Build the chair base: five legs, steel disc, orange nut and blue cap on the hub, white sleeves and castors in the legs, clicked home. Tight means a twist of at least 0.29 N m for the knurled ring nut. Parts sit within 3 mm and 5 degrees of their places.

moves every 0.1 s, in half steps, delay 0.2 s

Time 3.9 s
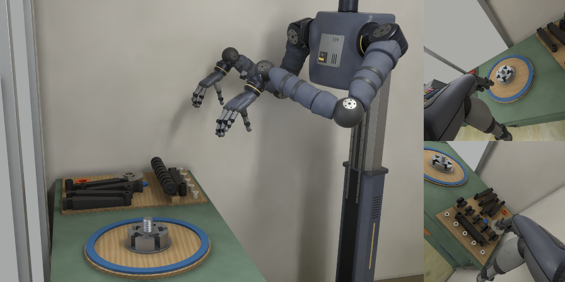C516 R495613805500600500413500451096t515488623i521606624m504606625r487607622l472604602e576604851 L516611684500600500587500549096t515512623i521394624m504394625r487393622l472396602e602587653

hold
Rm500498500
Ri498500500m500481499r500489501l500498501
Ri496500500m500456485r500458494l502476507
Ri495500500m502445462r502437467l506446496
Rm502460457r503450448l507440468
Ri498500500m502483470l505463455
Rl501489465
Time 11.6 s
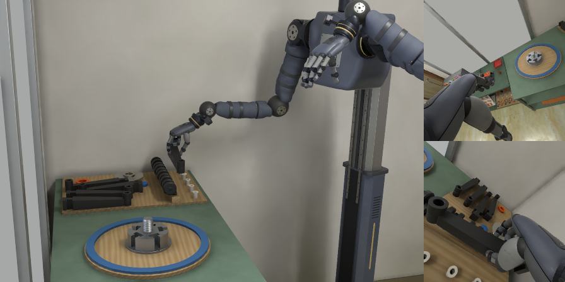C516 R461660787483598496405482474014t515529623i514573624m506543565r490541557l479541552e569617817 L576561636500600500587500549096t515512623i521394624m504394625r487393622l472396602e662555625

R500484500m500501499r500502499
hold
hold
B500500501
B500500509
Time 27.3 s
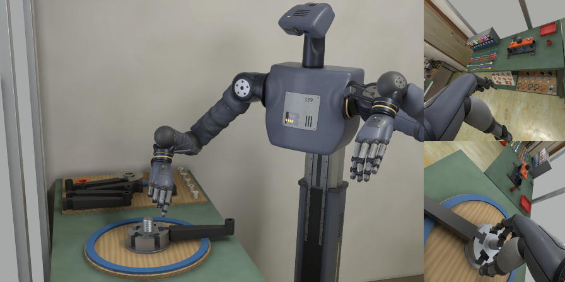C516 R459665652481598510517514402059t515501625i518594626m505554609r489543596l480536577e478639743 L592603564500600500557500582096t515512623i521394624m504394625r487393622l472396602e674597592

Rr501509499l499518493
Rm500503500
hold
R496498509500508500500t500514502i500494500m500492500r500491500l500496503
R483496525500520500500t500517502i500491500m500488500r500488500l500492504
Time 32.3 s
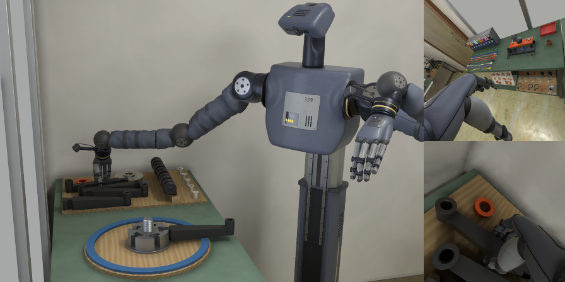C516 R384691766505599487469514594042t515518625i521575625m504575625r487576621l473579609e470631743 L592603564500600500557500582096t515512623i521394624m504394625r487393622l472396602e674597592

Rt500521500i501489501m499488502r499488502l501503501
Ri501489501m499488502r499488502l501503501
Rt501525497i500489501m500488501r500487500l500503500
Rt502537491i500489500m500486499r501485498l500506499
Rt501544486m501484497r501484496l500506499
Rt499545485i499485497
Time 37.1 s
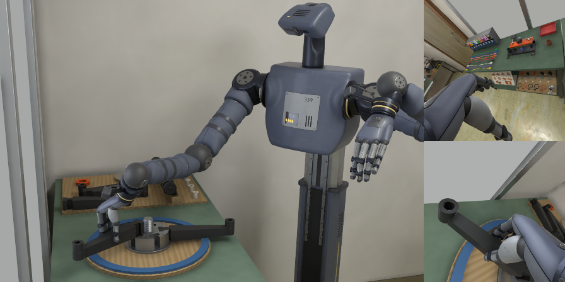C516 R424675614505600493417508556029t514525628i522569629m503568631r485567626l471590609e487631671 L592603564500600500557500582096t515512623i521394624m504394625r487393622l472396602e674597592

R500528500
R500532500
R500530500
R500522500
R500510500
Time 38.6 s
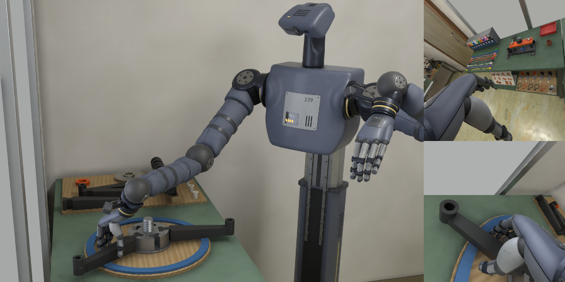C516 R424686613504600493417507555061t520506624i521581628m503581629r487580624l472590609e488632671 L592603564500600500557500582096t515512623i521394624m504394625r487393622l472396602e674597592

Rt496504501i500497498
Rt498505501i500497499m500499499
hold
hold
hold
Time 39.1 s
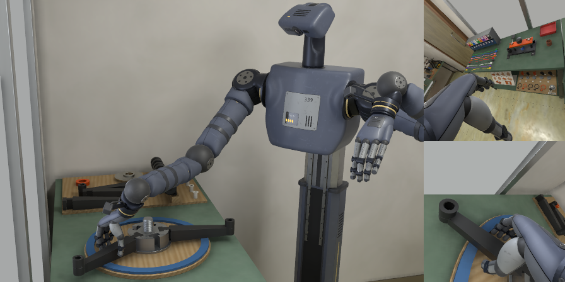C516 R424686614504600493417507555057t515510624i521582626m504582625r487582622l472590609e488632671 L592603564500600500557500582096t515512623i521394624m504394625r487393622l472396602e674597592

R500476500t500501500i500499500r500496500l500493500
R499454506500502500500t501515498i500492499m500496499l500491500e489500512
R486456538500508500500t500503500i500497500m500497500l500500499
R474470576502516500500t501515498i500492499m500495500l500498500
R466482603502522500500t500495501i500501500m500499501l500498500
R460486616502526500500i500502500
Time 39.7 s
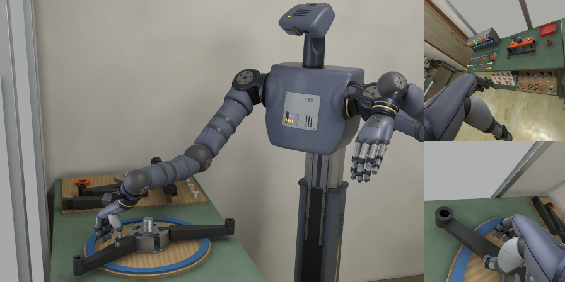C516 R423679617503600493419507558043t515520624i521577625m504579625r487579622l472583609e486633674 L592603564500600500557500582096t515512623i521394624m504394625r487393622l472396602e674597592

R459488622502526500500t499492501
R459488622504526501500
R459490622504528501500
R459492622504528501500
R459494622502526499500
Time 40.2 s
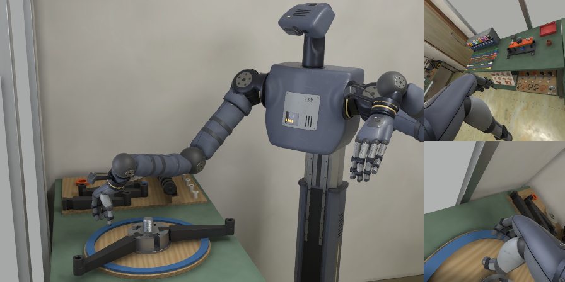C516 R412675647501600494434505575047t515516624i521578625m504578626r487578622l472581609e481640691 L592603564500600500557500582096t515512623i521394624m504394625r487393622l472396602e674597592

R459494622502526499500
R459494620504526501500e475492558
R459496620504528501500
R459500622504528501500
R459504620502526499500
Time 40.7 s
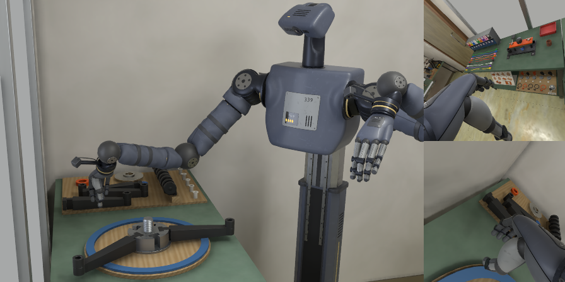C516 R401673677500600496453504588048t515515624i521578625m504578626r487578622l472581609e475640707 L592603564500600500557500582096t515512623i521394624m504394625r487393622l472396602e674597592

R460508616502526499500
R462514608504524501500
R471520581504518501500
R483524551502512500500
R492516523
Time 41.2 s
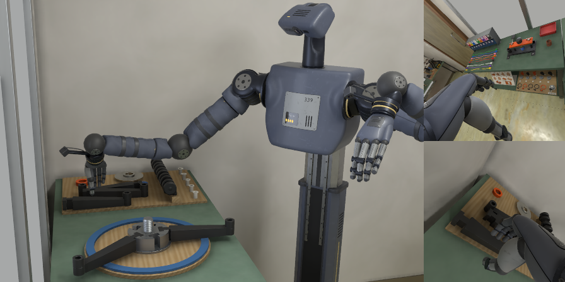C516 R389674709500600499476501597048t515515624i521578625m504578626r487578622l472581609e469635718 L592603564500600500557500582096t515512623i521394624m504394625r487393622l472396602e674597592

hold
hold
hold
R502520500
R502540500
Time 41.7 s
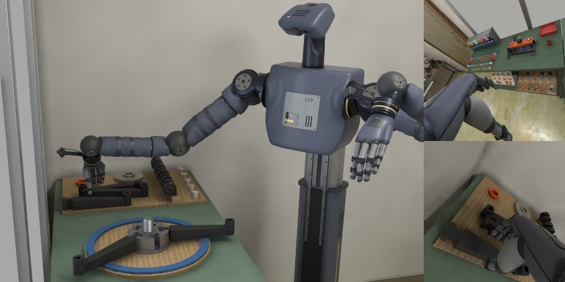C516 R386678719500600500484500599048t515515624i521578625m504578626r487578622l472581609e467633720 L592603564500600500557500582096t515512623i521394624m504394625r487393622l472396602e674597592

R500548498500500498500
R500546498
R500536498
R500524500
R500510502
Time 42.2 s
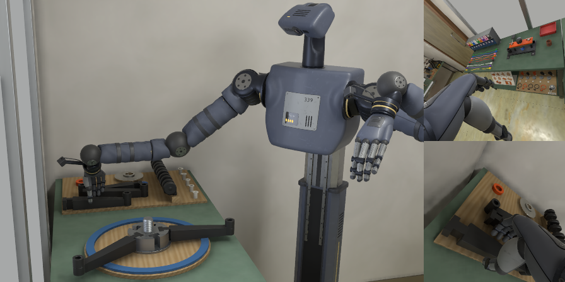C516 R386686719501600500484500599048t515515624i521578625m504578626r487578622l472581609e467633717 L592603564500600500557500582096t515512623i521394624m504394625r487393622l472396602e674597592

hold
R500500500
hold
Rt500508500i500493500m500493500r500493500l502502501
Rt500523500i501490502m499488502r499487501
Rt500522500i501489502m499488502r499487501l501503500
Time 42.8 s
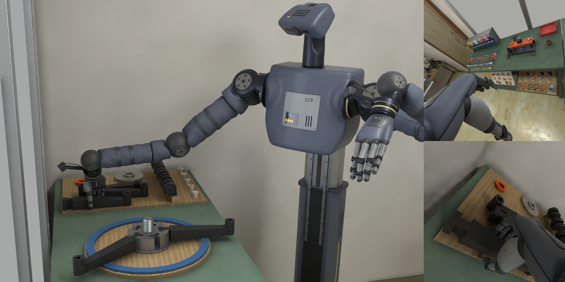C516 R386691719500600500484500599048t515515624i521578625m504578626r487578622l472581609e467633717 L592603564500600500557500582096t515512623i521394624m504394625r487393622l472396602e674597592

Rt500518499i501489501m500488501r500487500l499506499
Rt502530494i501489500m501486499r500485499
Rt503542488i500489500m501484498r501484498l500505499
Rt502544486i499486499m501485497
Rt500545485
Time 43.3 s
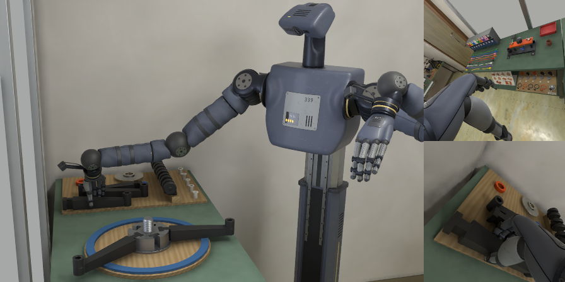C516 R386690719500600500483500599031t514524627i522570628m503569629r486569625l472586610e467633717 L592603564500600500557500582096t515512623i521394624m504394625r487393622l472396602e674597592

Rt499545484
Rt498546484
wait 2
R502484499500500500500
R503464495500494500500
R509458480500476500500
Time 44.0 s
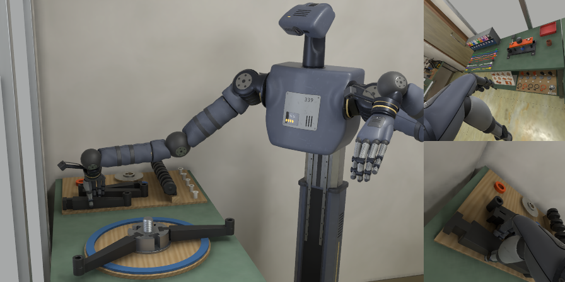C516 R386690719500600500483500599030t513525628i523570629m503569631r485568626l471589609e467633717 L592603564500600500557500582096t515512623i521394624m504394625r487393622l472396602e674597592

R518466463500458500500
R524474455500448500500e533530539
R524478453500446500500e530524543
R523482452500446500500
R523484452498448500500
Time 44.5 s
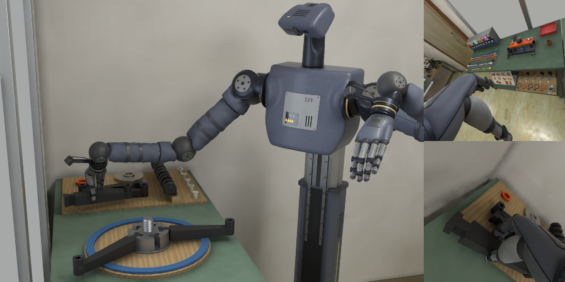C516 R389682712500600501457499590030t513525628i522570629m503569631r485568626l471589609e473640724 L592603564500600500557500582096t515512623i521394624m504394625r487393622l472396602e674597592

R522484454498448500500
R522482454500446500500
R522482454500446500500
R522484454500448500500
R520486454500448500500
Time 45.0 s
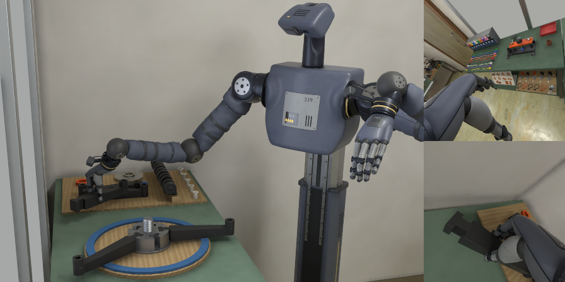C516 R395677699500600500419499558030t513525628i522570629m503569631r485568626l471589609e480644733 L592603564500600500557500582096t515512623i521394624m504394625r487393622l472396602e674597592

R520486454500448500500e500492531
R522486454500448500500
R522486454500446498500
R523486452499446498500
R522486454498448500500
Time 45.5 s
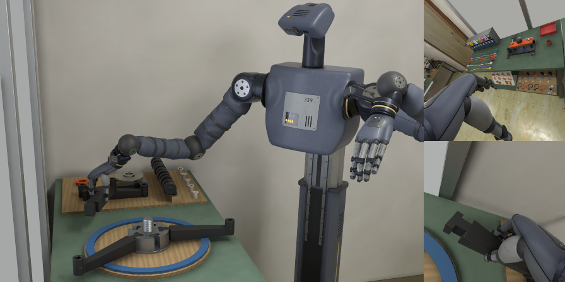C516 R401674687499600501401499512030t513525628i522570629m503569631r485568626l471589609e481643741 L592603564500600500557500582096t515512623i521394624m504394625r487393622l472396602e674597592

R522488454500448500500
R522490454500448500500
R522490454498448500500
R522490454498448500500
R520492454500446502500
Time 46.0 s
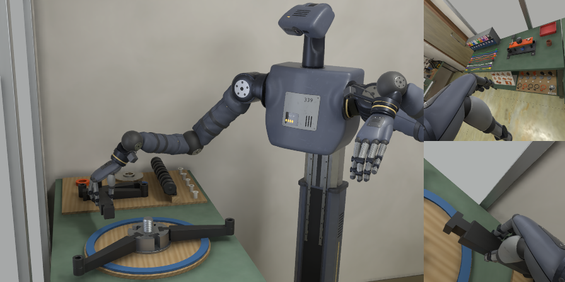C516 R408671674500600501407500462030t513525628i522570629m503569631r485568626l471589609e479639746 L592603564500600500557500582096t515512623i521394624m504394625r487393622l472396602e674597592

R520494454500446502500
R522498454500448500500
R520502455500450500500
R516512463500458500500
R513518472498470500500
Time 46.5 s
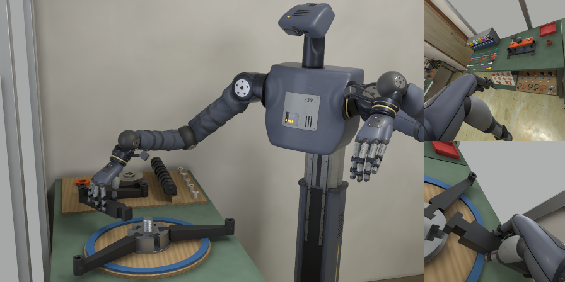C516 R414670661499600500437500422030t513525628i522570629m503569631r485568626l471589609e474634745 L592603564500600500557500582096t515512623i521394624m504394625r487393622l472396602e674597592

R508512485498484500500
R503502497500494500500
hold
hold
R501508504500498500500
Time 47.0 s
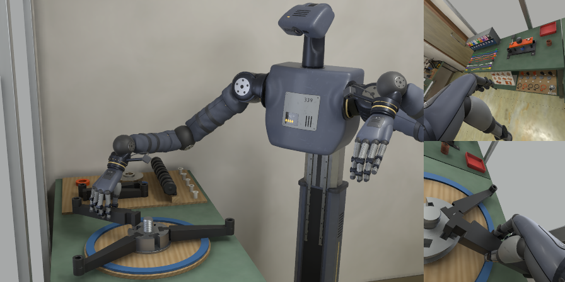C516 R417673655499600500458499409030t513525628i522570629m503569631r485568626l471589609e471634742 L592603564500600500557500582096t515512623i521394624m504394625r487393622l472396602e674597592

R500516506500494502500
R501518504
R500514500
R500518500
R500522500
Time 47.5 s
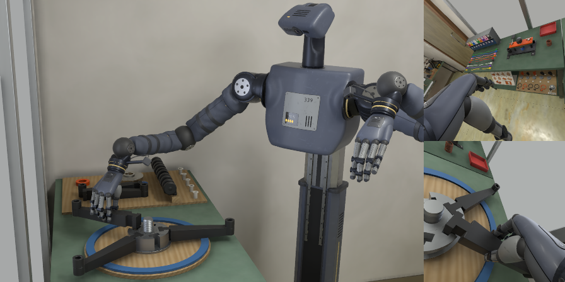C516 R417676656499600500461499408030t513525628i522570629m503569631r485568626l471589609e472634742 L592603564500600500557500582096t515512623i521394624m504394625r487393622l472396602e674597592

R500530500
R500534500
R502532500
R500522500
R500510502
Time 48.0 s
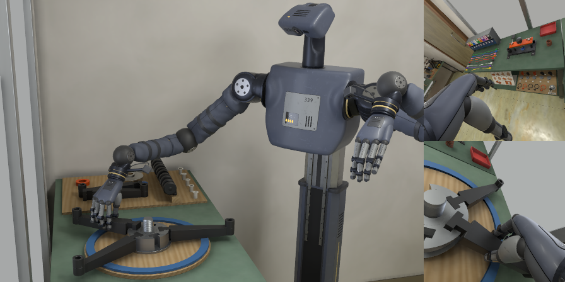C516 R417683656499600500461499408030t513525628i522570629m503569631r485568626l471589609e474636741 L592603564500600500557500582096t515512623i521394624m504394625r487393622l472396602e674597592

hold
hold
R500500500
Rt501497499i500505500m500506500r499506500
Rt503475497i500509500m500516500r499517500
Rt507478496i499511499m501511497r502513498
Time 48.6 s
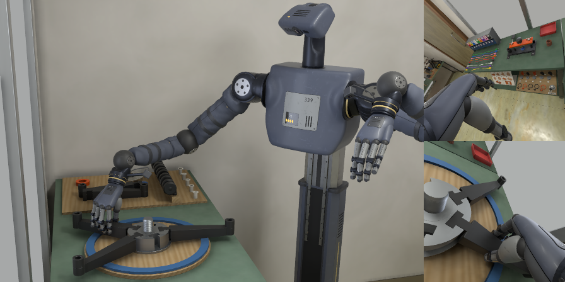C516 R417686656499600499461499408030t513525628i522570629m503569631r485568626l471589609e475637741 L592603564500600500557500582096t515512623i521394624m504394625r487393622l472396602e674597592

Rt505487496i499511499m501511497r503511497
Rt499497497i499510498m501504496r502504497
Rt496504500i500506498m500500497r501500497
Rt496505501i500502499
Rt498505501i500497499
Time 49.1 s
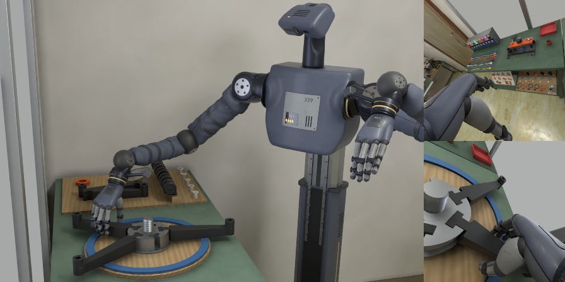C516 R417686656499600500461499408062t519506624i522582629m504583628r487583624l472590609e475637741 L592603564500600500557500582096t515512623i521394624m504394625r487393622l472396602e674597592

Rt499504500i500495498
Rt500502500
hold
hold
R500484500
R500464500
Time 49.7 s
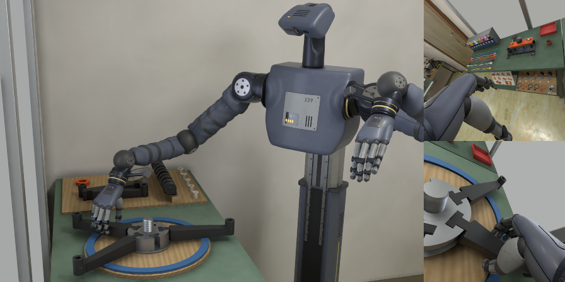C516 R417686656499600500461499408055t515512624i521581625m504582626r487582622l472590609e475637741 L592603564500600500557500582096t515512623i521394624m504394625r487393622l472396602e674597592

R500450500
R500446502
R500450500
R500460500
R500478500
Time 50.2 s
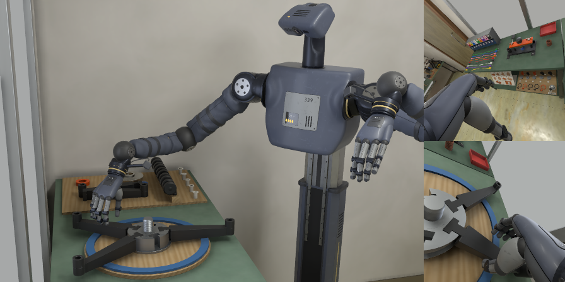C516 R417677656498600500461499408055t515512624i521581625m504582626r487582622l472590609e472634742 L592603564500600500557500582096t515512623i521394624m504394625r487393622l472396602e674597592

R500492500
hold
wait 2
Rt500498500i499504501m500495498r500499500
Rt500490501i497512502m500481489r500484495l501492502
Rt500482500i495519500m501468471r501468480l504468497
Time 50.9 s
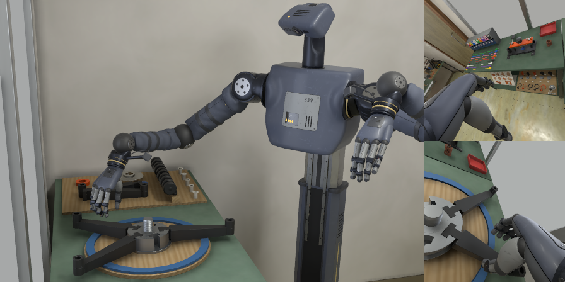C516 R417671656499600499461499408055t515512624i521581625m504582626r487582622l472590609e471632743 L592603564500600500557500582096t515512623i521394624m504394625r487393622l472396602e674597592

Rt500480498i495518497m502469458r502462457l507450476
Ri497511497m501484465r502475455l505461456
Rt500493498m501495483r501491471l502484457
Rm501498493
Rm500499495l500501494
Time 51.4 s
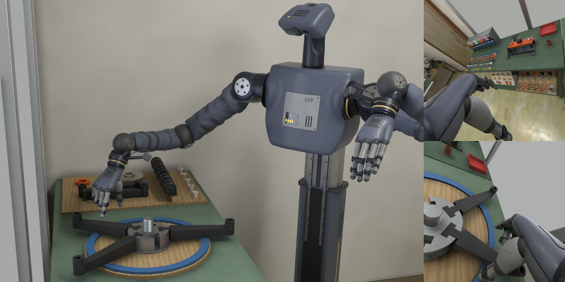C516 R417671656499600500461499408068t515491624i516602625m505545583r489540580l479539585e471632743 L592603564500600500557500582096t515512623i521394624m504394625r487393622l472396602e674597592

Rm500500496r501500498l501500498
Rl501500498
R498498510500508500500t500514502i499492502r500501497l500501498
R493494527500522500500t500518502i499489502
R489492545498536501500t500516501i500488501
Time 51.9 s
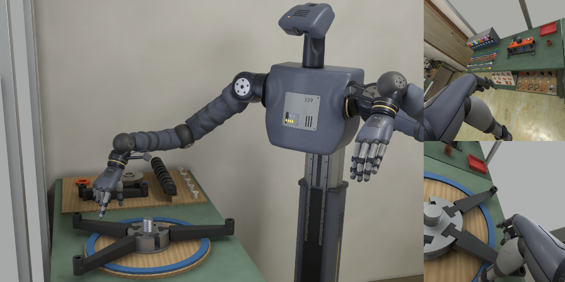C516 R417671656499600500461499408072t515488623i516605624m506544574r490539569l479538561e471632743 L592603564500600500557500582096t515512623i521394624m504394625r487393622l472396602e674597592

R485496558498548501500t500512500i500489500r500500499
R484498564498554501500t500511500i500491500
R482500563497554503500i500490500
R482500562497554503500t500502500i500501500
R482502562498554501500t501514498i501488499m500500499r500500498l501500498
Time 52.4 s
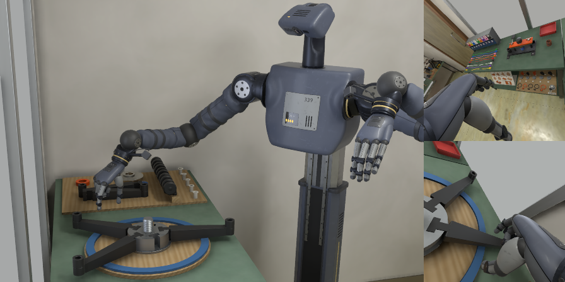C516 R413670668497600498431497428040t515511625i515588626m506544574r490540566l478539560e476634751 L592603564500600500557500582096t515512623i521394624m504394625r487393622l472396602e674597592

R482502563500554502500t500501500i500498500m501500500r500501500l501500500
R484502564501554504500i500496500m500500501r500500501
R484502562501554504500m500500501r500500501l500500501
R484504562500554502500
R482504562500554502500
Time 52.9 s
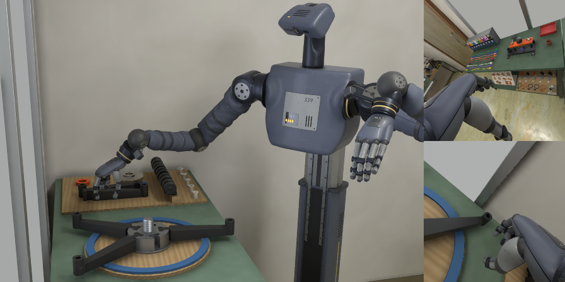C516 R408670683494600498406494466027t515519624i515579626m506544574r490540566l479539559e485640754 L592603564500600500557500582096t515512623i521394624m504394625r487393622l472396602e674597592

R482504562501556502500
R482502562503556503500
R482502562503554505500
R482504562501554504500
R483504560501554502500
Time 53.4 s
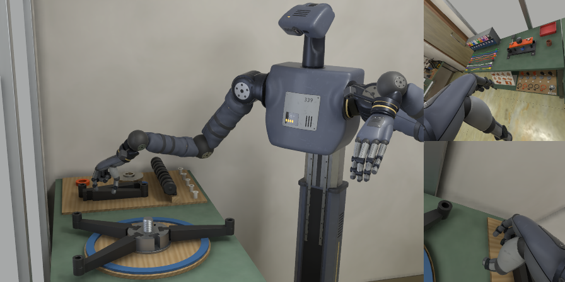C516 R403671703491600502403491522031t515515625i515579626m506544575r490540566l479539560e489645750 L592603564500600500557500582096t515512623i521394624m504394625r487393622l472396602e674597592

R481504559503554503500
R480504561503554503500e479494476
R482506563503554503500
R482504563504554501500
R480506561504554501500
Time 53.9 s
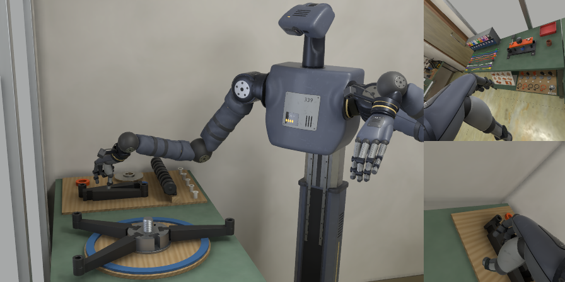C516 R397672720490599508427487567031t515515625i515579626m506544575r490540566l479539560e486646743 L592603564500600500557500582096t515512623i521394624m504394625r487393622l472396602e674597592

R480506561504554501500
R484508556504548501500
R486508546504540501500
R490508531502526500500
R497504514502510500500
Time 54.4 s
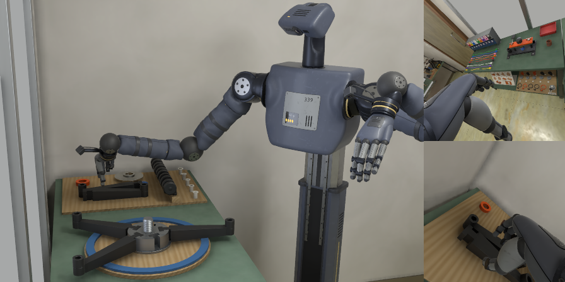C516 R392674736495599515468484593031t515515625i515579626m506544575r490540566l479539560e478642735 L592603564500600500557500582096t515512623i521394624m504394625r487393622l472396602e674597592

hold
hold
R500518498500500500500
R499538498
R498546500
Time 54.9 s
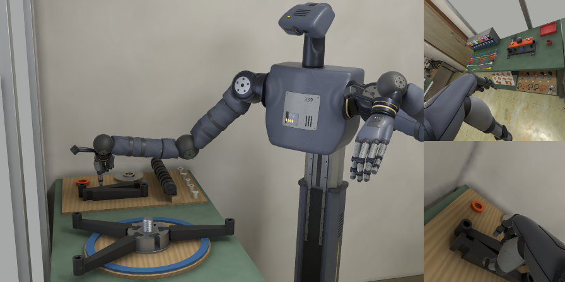C516 R391675740496599517479483596031t515515625i515579626m506544575r490540566l479539560e475640732 L592603564500600500557500582096t515512623i521394624m504394625r487393622l472396602e674597592

R500544500
R500536500
R500524500
R500512500
hold
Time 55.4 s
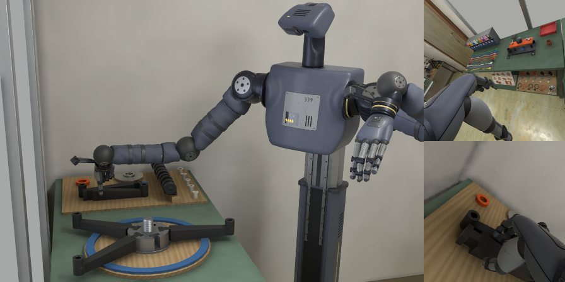C516 R391686740497599517479483596031t515515625i515579626m506544575r490540566l479539560e476641730 L592603564500600500557500582096t515512623i521394624m504394625r487393622l472396602e674597592

Ri500499500
hold
Rt500505500i500495500
hold
Rt500505500
Rt500505500i500494500
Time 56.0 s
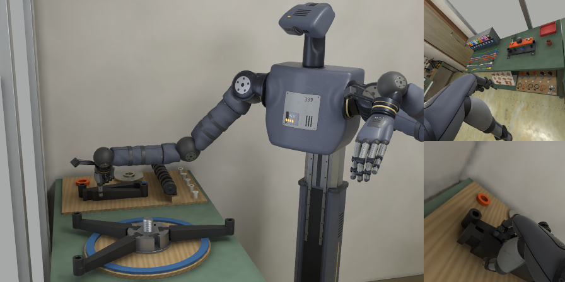C516 R391687740496598517479482596031t515516625i515580626m506544575r490540566l479539560e476641730 L592603564500600500557500582096t515512623i521394624m504394625r487393622l472396602e674597592

Ri500494500
Rt500504500i501493500
Rt500499500i501492500
Ri501492499
Ri500491499
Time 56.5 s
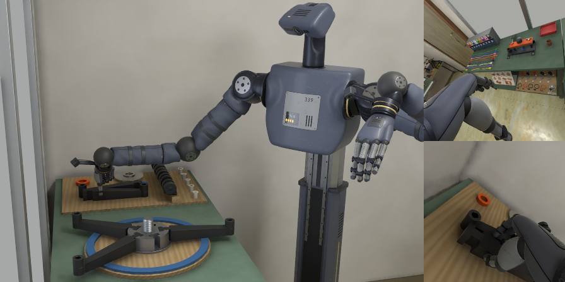C516 R391687740496598517479482596024t515522625i514579626m506544575r490540566l479539560e476641730 L592603564500600500557500582096t515512623i521394624m504394625r487393622l472396602e674597592

hold
hold
Ri501493500
hold
Ri501492500
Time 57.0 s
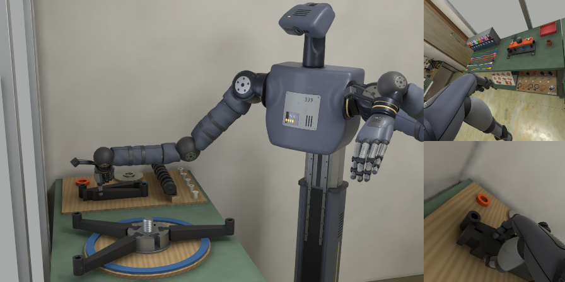C516 R390687740496598518479482596024t515520625i514574626m506544575r490540566l479539560e476641730 L592603564500600500557500582096t515512623i521394624m504394625r487393622l472396602e674597592

Ri500491499
Ri500490499
Ri501489499
R502508499t501512498i502485497m500500499r500500499l500500499
Rt503533489i506466487m500500497r500500497l500500498
Rt506550476i510451472l501500497
R500506498t507553471i511448466m500500497r500500497
R500482500t506552472m500500497r500500497l501500497
R502454499500498500500t507548474i511445467m500500497r500500497
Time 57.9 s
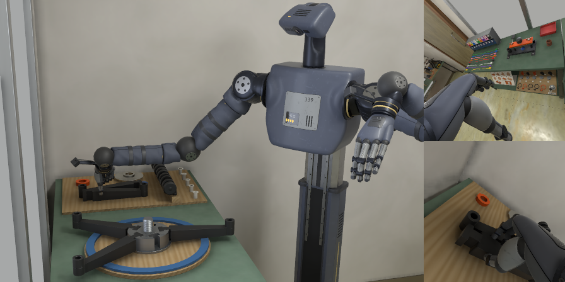C516 R391687740496598517479482596019t515524624i516571626m506544572r490540564l479539557e476641730 L592603564500600500557500582096t515512623i521394624m504394625r487393622l472396602e674597592

R517430482500490500500t507544476i512442466m500500497r500500497l500500498e512504526
R536422457500478500500t506542478m500500497r500500497l500500498
R557430432500466500500
R572444413500456500500t503541478m500500497r500501498l500501498
R581458403500452498500e547526524
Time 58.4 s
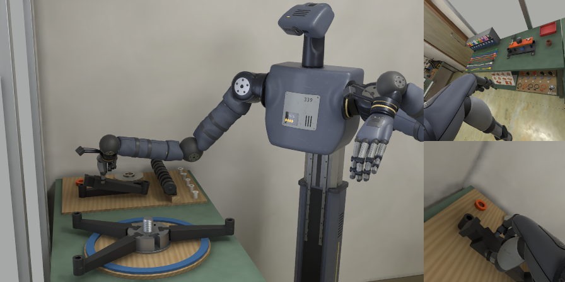C516 R394674736495598516471483594016t518530623i514577624m506544567r490540560l479539554e479643734 L592603564500600500557500582096t515512623i521394624m504394625r487393622l472396602e674597592

R581466401500450498500m500500497r499501498l500501498e542520521
R582476399500448498500e537518516
R584480398500448500500e532516510
R584486396500448498500t502541478i513439466m500501499r500502499l500501499e528514505
R584490398500448498500e522512502
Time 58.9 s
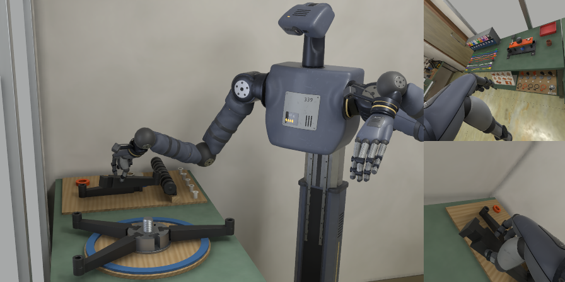C516 R415663711487598513434482573015t518530623i514577624m506544563r490541557l478541552e491649740 L592603564500600500557500582096t515512623i521394624m504394625r487393622l472396602e674597592

R584496398499448498500e519510497
R582500397499448498500e514510493
R579506400500448500500e513508491
R573514409500452500500e513510491
R554524433498466500500e512508495
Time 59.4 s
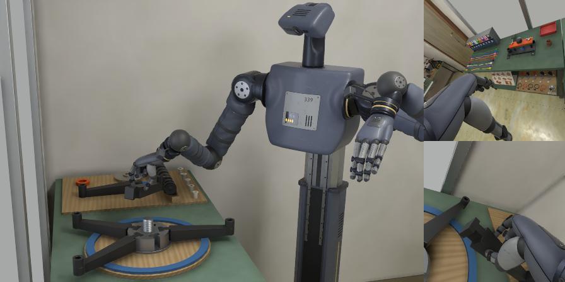C516 R438661684483598505407482533016t517530623i514577624m506545562r490542556l478542551e497652741 L592603564500600500557500582096t515512623i521394624m504394625r487393622l472396602e674597592

R532526457498478500500
R516518479
hold
Rt502540478r500501500
hold
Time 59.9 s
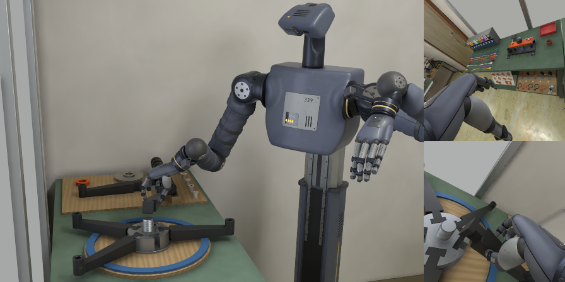C516 R451667668482598500402482507016t517530623i514577624m506545562r490542556l478542551e500654740 L592603564500600500557500582096t515512623i521394624m504394625r487393622l472396602e674597592

R500500500502500499500
R500508498511498497500
R502518499522496495500
R502520499526496494500
R504518499522496495500
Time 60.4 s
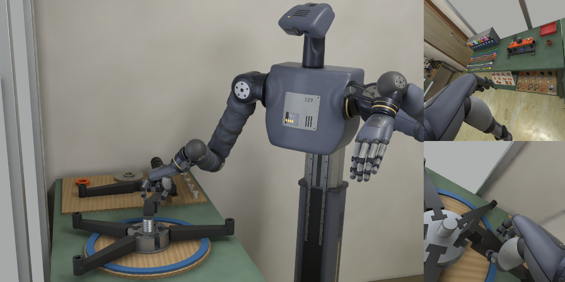C516 R451668668484599505401484505016t515530622i514577624m506545562r490543556l478542551e499654739 L592603564500600500557500582096t515512623i521394624m504394625r487393622l472396602e674597592

R502510499513498497500
hold
hold
R504508501501504502500
R504516501501506502500
